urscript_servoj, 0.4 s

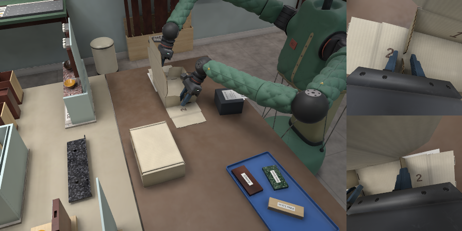R joints 115 37 -119 97 93 -56 57, 899 -150 83, 37 13 -92, 6 -99 -12, 0. L joints 96 38 -99 108 60 -75 78, 847 95 26, 54 2 -84, 3 -100 0, 34. Torso joints 453. Base. Camera 1163 1108 845, -19 -73 -65, -96 28 -2
servoj([2.0019, 0.6451, -2.0692, 1.6871, 1.6273, -0.9813, 0.9892]) # right
rq_move(255) # right
servoj([1.6698, 0.6561, -1.7226, 1.8811, 1.0498, -1.3065, 1.3590]) # left
rq_move(176) # left
set_torso([0.453])
set_base([0.000, 0.000, 0.0000])

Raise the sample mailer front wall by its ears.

servoj([2.0018, 0.6442, -2.0692, 1.6849, 1.6292, -0.9830, 0.9873]) # right
servoj([1.6534, 0.6410, -1.7222, 1.8250, 1.0394, -1.2751, 1.3313]) # left
rq_move(255) # left
set_torso([0.451])
set_base([0.000, 0.000, -0.0002])
